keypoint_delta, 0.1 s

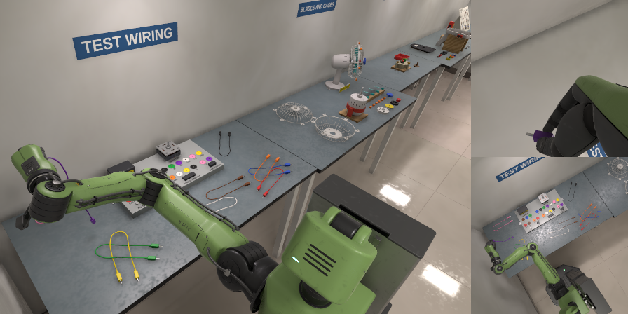R -463 550 638, -22 58 78, -66 -68 32, 1, tips 17 35 124, 16 57 125, 6 45 63, -10 43 56. Base. Camera 957, 5 61 79, 100 -9 0

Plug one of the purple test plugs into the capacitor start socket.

R500500500497497501503503498t501512496i502488496m500499501r500500500 B500500500
